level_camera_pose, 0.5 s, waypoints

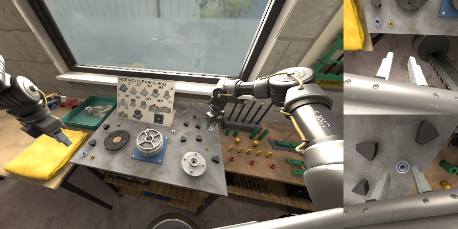R 260 570 506, 0 100 0, 89 0 45, 46. L -405 364 250, 0 100 0, 93 0 -38, 33. Base. Head -7 43. Camera 615, 0 68 74, 100 0 0
R565643377500600500589500545046 L399591312500600500593500462033 B500500500 E500500

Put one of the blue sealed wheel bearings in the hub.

R566643377500600500581500558046
